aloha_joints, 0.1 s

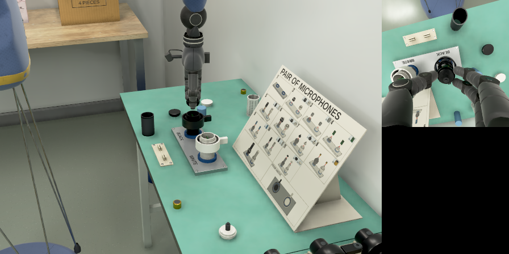R joints 99 38 -115 119 -70 -3 100, 637 -173 944, -1 0 -100, 38 93 0, 33, tips 0 -28 176, 15 28 178, -15 28 178. Torso joints 794. Base. Camera 138 -1417 1576, 32 82 -48, 93 -37 0
[1.727, 0.666, -2.008, 2.071, -1.215, -0.049, 1.752, 0.22, 0.000, -0.028, 0.176, 0.015, 0.028, 0.178, -0.015, 0.028, 0.178, 0.794, 0.000, 0.000, 0.000]

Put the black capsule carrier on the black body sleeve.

[1.713, 0.660, -2.012, 2.056, -1.214, -0.048, 1.744, 0.12, 0.000, -0.021, 0.174, 0.015, 0.022, 0.176, -0.015, 0.022, 0.176, 0.794, 0.000, 0.000, 0.000]
